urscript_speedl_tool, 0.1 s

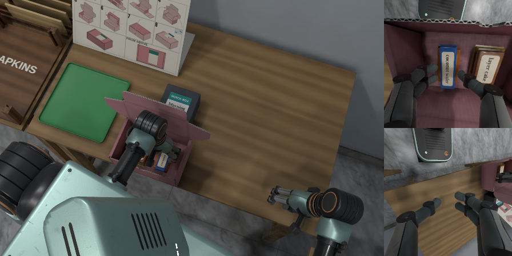R 246 1095 202, -37 91 21, -79 -42 43, 26, tips 0 -22 145, 12 21 146, -12 21 147. L -92 1231 386, 8 100 -3, -94 8 34, 37, tips 0 26 145, 12 -28 146, -12 -27 146. Base. Camera 1279, 0 93 36, 100 0 0

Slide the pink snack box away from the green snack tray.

speedl(in_tool([0.000, 0.000, 0.000, 0.00, 0.00, 0.00]), a=5) # right
rq_move(203) # right
set_thumb([0.000, 0.000, 0.000]) # right
set_index([0.000, 0.000, 0.000]) # right
set_middle([0.000, 0.000, 0.000]) # right
speedl(in_tool([0.010, 0.011, -0.221, 0.21, 0.01, 0.00]), a=5) # left
rq_move(178) # left
set_thumb([0.000, 0.000, 0.000]) # left
set_index([0.000, 0.000, 0.000]) # left
set_middle([0.000, 0.000, 0.000]) # left
set_base([0.000, 0.000, 0.00])
